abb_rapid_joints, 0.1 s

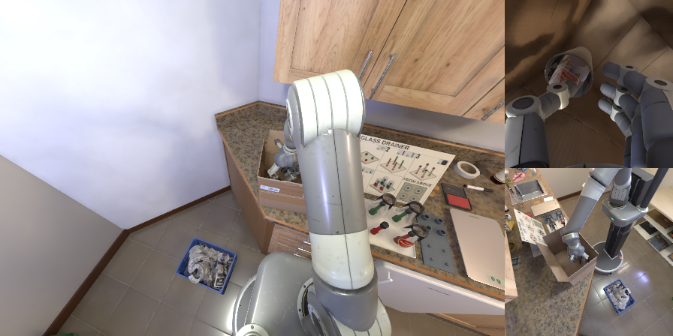R joints -37 37 -22 108 14 49 35, 535 191 1103, -6 7 -100, 64 -76 -9, 35, tips 0 -30 176, 30 27 178, 0 28 178, -30 28 178. Torso joints 989. Base. Camera 12 178 1849, 57 17 -81, 29 -96 0
MoveAbsJ [-36.7,36.8,-21.6,108.3,14.1,49.2,34.9], vmax, fine, tool0;
g_MoveTo 34.6;
Set_thumb [0.0,-30.0,175.9];
Set_index [30.3,27.4,178.3];
Set_middle [0.0,27.9,178.0];
Set_ring [-30.3,27.7,178.1];
Set_torso [988.5];
Set_base [0.0,0.0,0.0];

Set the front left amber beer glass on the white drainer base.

MoveAbsJ [-35.3,39.5,-20.3,108.1,16.5,46.1,34.1], vmax, fine, tool0;
g_MoveTo 26.5;
Set_thumb [0.0,-25.0,176.0];
Set_index [30.3,23.8,178.3];
Set_middle [0.0,22.9,177.9];
Set_ring [-30.3,22.7,178.1];
Set_base [0.0,0.1,0.0];
